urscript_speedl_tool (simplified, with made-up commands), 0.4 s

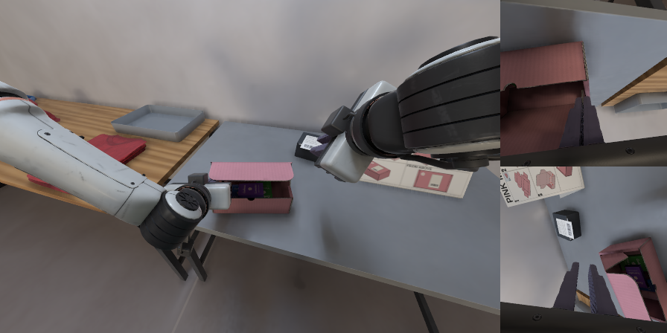R 157 206 315, 4 63 77, -54 67 -52, 18. L -106 348 344, 0 56 83, -100 1 0, 2. Base. Head 0 40. Camera 1237, 0 64 77, 100 0 0

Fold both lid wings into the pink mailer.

right: speedl(in_tool([-0.175, 0.088, -0.012, 0.10, -0.11, -1.01]), a=5)
right: rq_move(140)
left: speedl(in_tool([0.000, 0.000, 0.000, 0.00, 0.00, 0.00]), a=5)
left: rq_move(255)
set_base([0.000, 0.000, 0.000])
set_head([0.00, 0.00])
